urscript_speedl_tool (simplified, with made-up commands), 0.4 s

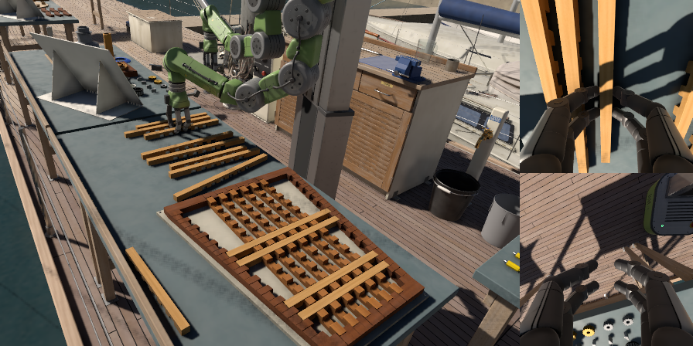R -207 548 1835, 0 100 0, 28 0 -96, 23, tips 18 -19 146, 18 19 146, -18 19 146, -18 -19 146. L -263 614 1291, 0 100 1, 59 1 -81, 16, tips 18 15 147, 18 -16 147, -18 -16 147, -18 16 147. Base. Camera 633, 4 52 85, 100 -7 0

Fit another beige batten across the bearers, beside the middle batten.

right: speedl(in_tool([0.000, 0.000, 0.000, 0.00, 0.00, 0.00]), a=5)
right: rq_move(209)
right: set_thumb([0.000, 0.000, 0.000])
right: set_index([0.000, 0.000, 0.000])
right: set_middle([0.000, 0.000, 0.000])
right: set_ring([0.000, 0.000, 0.000])
left: speedl(in_tool([0.000, 0.000, -0.043, 0.00, 0.00, 0.00]), a=5)
left: rq_move(254)
left: set_thumb([0.000, -0.056, -0.033])
left: set_index([0.000, 0.074, -0.051])
left: set_middle([0.000, 0.076, -0.051])
left: set_ring([0.000, -0.077, -0.053])
set_base([0.000, 0.000, 0.000])
